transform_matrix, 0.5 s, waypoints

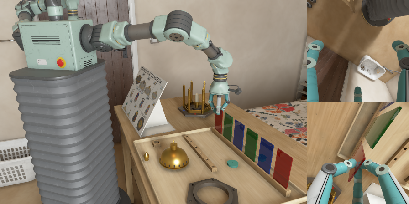R 151 -721 915, 0 0 -100, -57 82 -1, 4, tips 0 -12 147, 6 5 147, -9 5 146. L 409 188 1204, 0 0 -100, -98 -22 0, 142, tips 0 82 147, 71 -41 147, -71 -41 147. Base. Camera -936 -790 1371, 88 31 -35, 32 -95 -4
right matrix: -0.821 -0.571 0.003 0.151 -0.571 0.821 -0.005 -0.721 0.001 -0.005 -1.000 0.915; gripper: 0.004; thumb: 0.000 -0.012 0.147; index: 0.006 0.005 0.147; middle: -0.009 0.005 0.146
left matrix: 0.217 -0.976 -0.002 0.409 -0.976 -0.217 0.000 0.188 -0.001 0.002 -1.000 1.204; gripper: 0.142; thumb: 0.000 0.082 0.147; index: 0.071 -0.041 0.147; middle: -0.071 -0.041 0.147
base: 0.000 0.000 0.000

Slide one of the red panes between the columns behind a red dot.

right matrix: -0.821 -0.571 0.003 0.151 -0.571 0.821 -0.005 -0.721 0.000 -0.005 -1.000 0.934; gripper: 0.000; thumb: 0.000 0.000 0.141; index: -0.005 -0.004 0.138; middle: 0.004 -0.002 0.139
left matrix: 0.217 -0.976 -0.003 0.409 -0.976 -0.217 0.000 0.188 -0.001 0.003 -1.000 1.204
